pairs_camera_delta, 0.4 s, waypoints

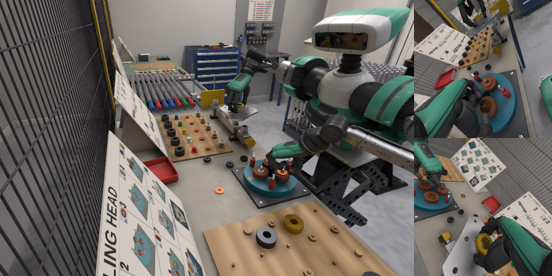R 129 -122 898, -1 88 48, -71 33 -63, 39, tips 15 20 124, 23 73 125, 6 74 125, -10 43 55, -22 42 51. L 235 109 690, -1 87 48, 75 33 -57, 21, tips 17 -22 106, 17 -72 108, 6 -44 75, -10 -40 66, -21 -39 60. Base. Camera 480, 1 -88 -48

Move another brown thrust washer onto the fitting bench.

R: position x=+0 y=-1 z=-1 grip=-15 thumb thumb_x=+3 thumb_y=+34 thumb_z=-11 index index_x=-1 index_y=-18 index_z=-5 middle middle_x=-1 middle_y=-18 middle_z=-6 ring ring_x=+0 ring_y=+0 ring_z=+0 little little_x=+0 little_y=+0 little_z=+0 | L: position x=+0 y=+8 z=+4 rotation rx=+0.0 ry=+0.0 rz=+0.1 thumb thumb_x=+0 thumb_y=+0 thumb_z=+1 index index_x=+0 index_y=+0 index_z=+0 middle middle_x=+0 middle_y=+0 middle_z=+0 ring ring_x=+0 ring_y=+0 ring_z=+0 little little_x=+0 little_y=+0 little_z=+0 | base forward=+0 left=+0 turn_left=+0.0
